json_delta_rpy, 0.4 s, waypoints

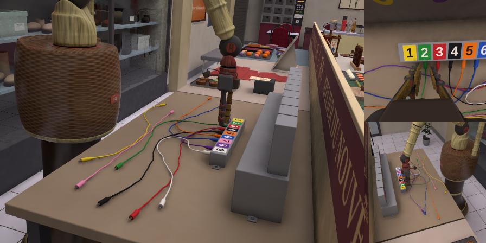R 606 127 52, 1 0 -100, 0 -100 0, 26. Base. Camera 839 -1136 486, -28 90 -34, 94 32 7

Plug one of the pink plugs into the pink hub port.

{"arm": {"position": {"x": -42.6, "y": 12.0, "z": 40.2}, "rotation": {"roll": 0.2, "pitch": 0.3, "yaw": 11.5}}}
